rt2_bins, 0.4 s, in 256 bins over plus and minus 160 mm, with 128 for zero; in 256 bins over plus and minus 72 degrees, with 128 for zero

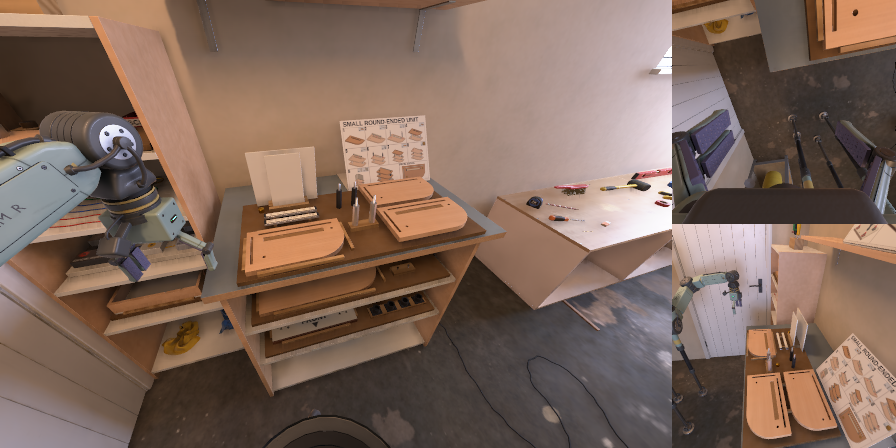R 563 270 158, 0 0 -100, 0 -100 0, 120. Base. Head -5 37. Camera 242 -7 492, 79 -8 -60, -9 -100 0

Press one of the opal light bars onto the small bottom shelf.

0 128 128 128 128 128 128 0 147 76 133 128 128
